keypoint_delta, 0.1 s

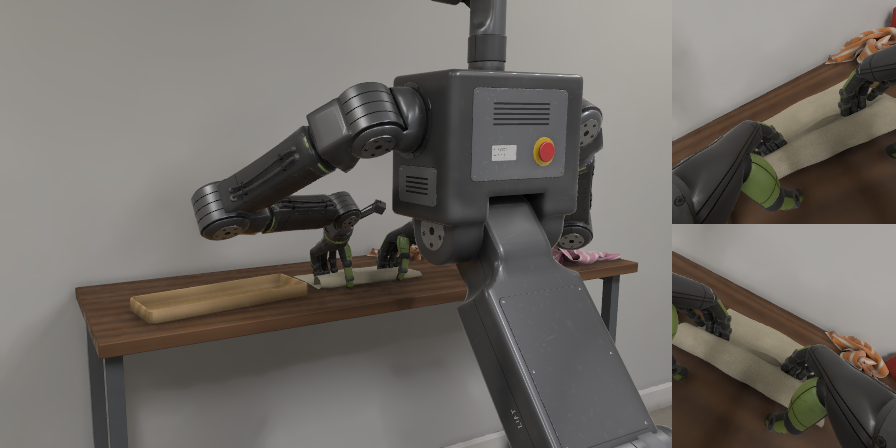R 133 353 1497, -25 97 -5, -46 -7 88, 64, tips 15 7 125, 21 87 125, 4 86 124, -13 87 122, -27 89 109. L 10 357 1436, 18 97 17, 47 6 -88, 64, tips 15 -7 124, 21 -86 125, 4 -87 125, -13 -87 121, -27 -89 109. Base. Camera 376, 0 16 99, 100 0 0

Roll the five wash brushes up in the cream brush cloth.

R500506499504500495500501503t500500500i500500500m500501501r500501500l500500500 L501502500497499506501499498t500500500i500500500m500500500r500500500l500500500 B500500500
